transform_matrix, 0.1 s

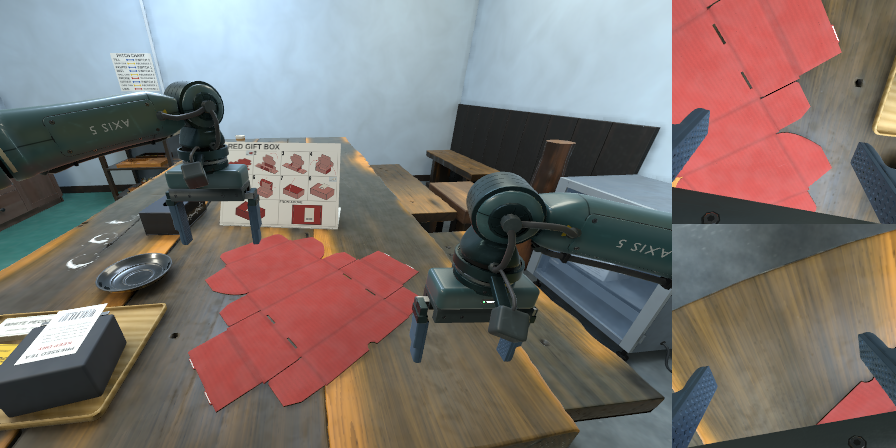R 379 -174 129, 0 0 -100, 0 100 0, 110. L 546 190 214, 0 0 -100, 0 100 0, 110. Base. Head -1 26. Camera 122 -1 448, 89 -1 -45, -2 -100 0
right matrix: -1.000 0.000 -0.002 0.379 0.000 1.000 0.000 -0.174 0.002 0.000 -1.000 0.129; gripper: 0.110
left matrix: -1.000 -0.001 -0.002 0.546 -0.001 1.000 0.000 0.190 0.002 0.000 -1.000 0.214; gripper: 0.110
base: 0.000 0.000 0.000
head: -0.015 0.461

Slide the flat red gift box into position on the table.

right matrix: -1.000 0.000 0.000 0.378 0.000 1.000 0.000 -0.174 0.000 0.000 -1.000 0.129
left matrix: -1.000 -0.001 0.000 0.545 -0.001 1.000 0.000 0.190 0.000 0.000 -1.000 0.215
base: 0.038 0.010 -0.023
